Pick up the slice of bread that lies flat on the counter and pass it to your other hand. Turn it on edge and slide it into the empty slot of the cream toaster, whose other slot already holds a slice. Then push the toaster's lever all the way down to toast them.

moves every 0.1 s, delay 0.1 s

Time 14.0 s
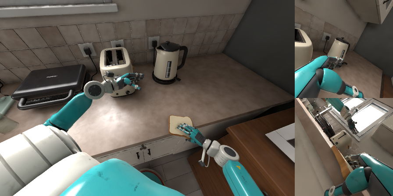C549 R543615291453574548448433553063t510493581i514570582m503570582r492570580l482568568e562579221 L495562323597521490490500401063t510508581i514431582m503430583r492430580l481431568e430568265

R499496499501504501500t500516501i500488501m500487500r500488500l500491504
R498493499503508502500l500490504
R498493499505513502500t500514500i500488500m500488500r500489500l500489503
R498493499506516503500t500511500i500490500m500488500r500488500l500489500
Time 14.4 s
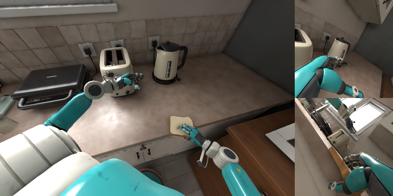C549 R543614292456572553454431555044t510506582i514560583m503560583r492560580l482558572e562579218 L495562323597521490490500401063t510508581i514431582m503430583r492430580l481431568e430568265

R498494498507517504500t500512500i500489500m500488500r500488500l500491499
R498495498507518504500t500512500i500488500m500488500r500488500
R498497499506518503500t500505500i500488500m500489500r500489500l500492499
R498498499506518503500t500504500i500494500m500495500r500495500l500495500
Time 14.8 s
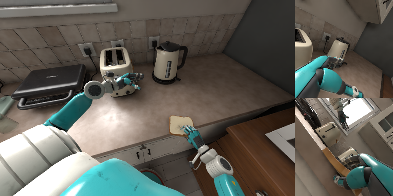C549 R542611292468564570472423558018t510519582i514547583m503546583r492546581l482547572e555583211 L495562323597521490490500401063t510508581i514431582m503430583r492430580l481431568e430568265

R499499498506516503500t500503500i500495500m500495500r500496500l500495500
R500500498505513503500t501504499i500496499m500498499r500494500l500494500
R500500498t501510497i500492498m500496499r500493500l500494500
R500499498501502500500t502514495i499490497m500495498r500493499l500495500
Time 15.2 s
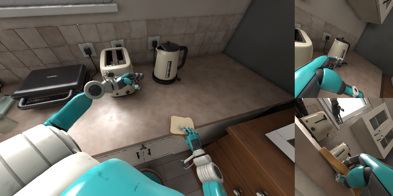C549 R542611292481558580487418556009t510522582i514541583m503541583r492540581l482539572e545586208 L495562323597521490490500401063t510508581i514431582m503430583r492430580l481431568e430568265

hold
R500499499m500496499l500498500
R500494499499500502500t501505498i500495498
R500486500497500503500t500503500i500496499m500498500r500497500
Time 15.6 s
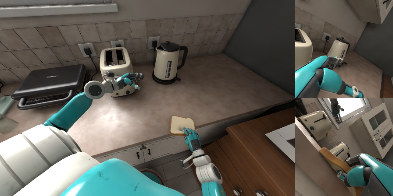C549 R542611292482557580488418556000t510528580i513538582m503538582r491536581l482536572e543587207 L495562323597521490490500401063t510508581i514431582m503430583r492430580l481431568e430568265

R500477501495499505500t500501500i500497499l500499500
R500468504494498506500t500500501l500499500
R498463507493498507500r500498499l500498500
R496461509492498508500t500499500i500498500
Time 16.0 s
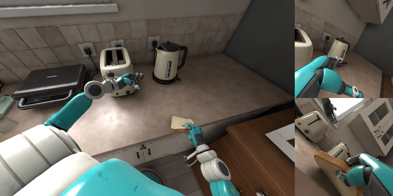C549 R542602294477561576492421561001t510526581i514537582m503538583r491534581l482534572e553584205 L495562323597521490490500401063t510508581i514431582m503430583r492430580l481431568e430568265

R495460513491498509500 L502499498
R494461518491498509500r501499500 L504499498
R492461522490498509500 L507499498
R491460525490498509500i500499500 L511499497
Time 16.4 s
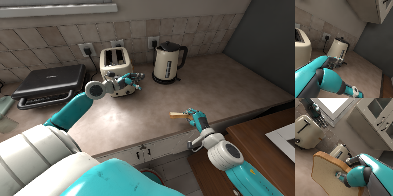C549 R539586300467567567500429571003t510524581i514537583m503537582r491532580l482533572e574570216 L496562323597521490490500401063t510508581i514431582m503430583r492430580l481431568e430568265

R490460526490497508500r500499500e514458543 L515499497501499500500
R490460526491497508500t500500501e507456541 L517499497
R491461525492498508500 L516499497
R491464523492498508500 L513499496
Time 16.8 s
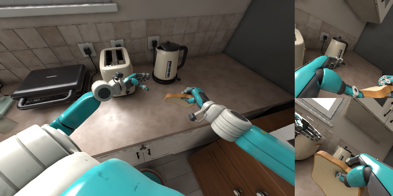C549 R535567312455571554506442582003t510523582i514537583m503537582r492532580l482533572e580553233 L502562322597521491491500400063t510508581i514431582m503430583r492430580l481431568e432570267

R493472516494499506500t500502499m500499500r500499500l500499500 L509499496
R496482509497499504500t500502499 L506499497
R499491503i500498499
R500496500500500501500
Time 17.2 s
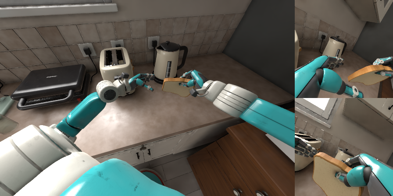C549 R532558318448571547508449586003t510524582i514537583m503537583r492531581l482532572e579541242 L506562321597521491491500400063t510508581i514431582m503430583r492430580l481431568e436572268

hold
Ri500499500
hold
hold
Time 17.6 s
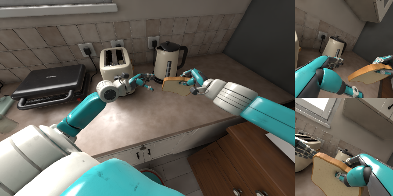C549 R532557319448571547509450586003t510523582i514536583m503536583r492531581l482532572e579540242 L506562321597521491491500400063t510508581i514431582m503430583r492430580l481431568e436572268

hold
L503501500502501500500t500496501i500503501m500505500r500505500l500503502
L506502501505503499500t500495501i500505501
L511503503508505499500t500494501m500505500r500505500l500504502
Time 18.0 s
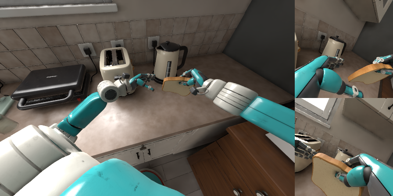C549 R532557319448571547509450586003t510523582i514536583m503536583r492531581l482532572e579540242 L506562321597521490490501401063t510507582i514431582m503431583r492431580l481432568e436572269

L515504505511505499500t500495500i500504500m500505500r500505500l500504502
L520505503509504499500t500498500m500501500
L523505499505502499500t500495500i500502500m500502500r500502500
L521503496t500499500
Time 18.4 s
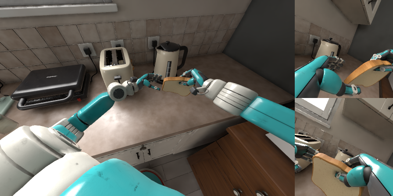C549 R532557319448571547509450586003t510523582i514536583m503536583r492531581l482532572e579540242 L514564323597521486483515403053t510500582i514437583m503437583r492438580l481437571e439572273

L516502495t500496500i500502500m500502500
L509501497t500501500i500499500m500501500
L503500498i500501500
hold
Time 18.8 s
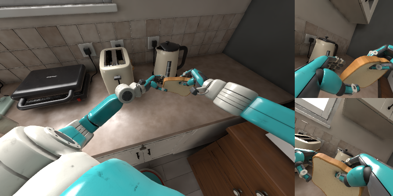C549 R532557319448571547509450586003t510523582i514536583m503536583r492531581l482532572e579540242 L519565323597520486483516403049t510498582i514438583m503439583r492438580l481438571e445576274

Li500501500
Lt500496500i500504500m500506500r500506500l500504501
Lt500490500i500510500m500512500r500512500l500511501
Lt500490500i500510500m500512500r500512500l500512501
Lt500491500i500510500m500512500r500512500l500512500
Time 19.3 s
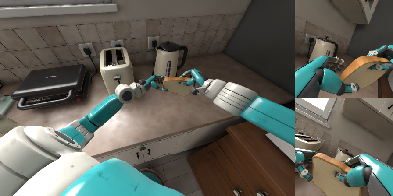C549 R532557319448571547509450586003t510524582i514536583m503536583r492531581l482532572e579540242 L519565323597520486483516403037t510493583i514445583m503447583r492446580l481445572e445576274

Lt500490500i500512500m500511500r500511500l500511500
Lt500490500i500507500m500505500r500505500l500505500
Lt500495500i500507500m500505500r500505500l501504500
Lt500495500
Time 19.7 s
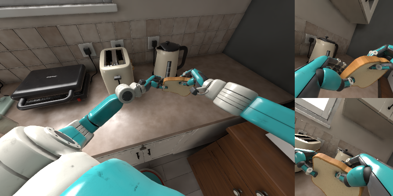C549 R532557319448571547509450586003t510524582i514536583m503536583r492531581l482532572e579540242 L519565323597520486483516403014t510482583i514457583m503458583r492457580l481456572e445576274

Lt500494498i500506498m500504499r500508500l500508500
Lt501489497i500508498m500505499r500508500l500508500
Lt500492498i500506499r500507500l500507500
Lt500496499i500503500m500502500
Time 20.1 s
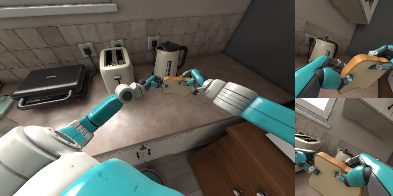C549 R532557319448571547509450586003t510524582i514536583m503536583r492531581l482532572e579540242 L519565323597520486483516403003t511476581i514463582m503462583r492465581l481464572e445576274

Lt500498500r500503499l500502500
Lt500499500m500501500l500502500
hold
Lm500502500r500502500
Lt499499500l500501500
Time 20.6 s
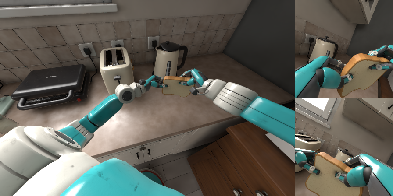C549 R532557319448571547509450586003t510524582i514536583m503536583r492531581l482532572e579540242 L519565323597520486483516403003t511477582i514463583m503463583r491468580l481467572e445576274

Rt500496501i500505501m500505501r499506501l498506502
Rt500487501i500515501m500515501r499519502l498517502
Rt500481500i500519500m500518500r500524500l499523501 Lr500501500l501501500
Ri500517499r501521499l502519499
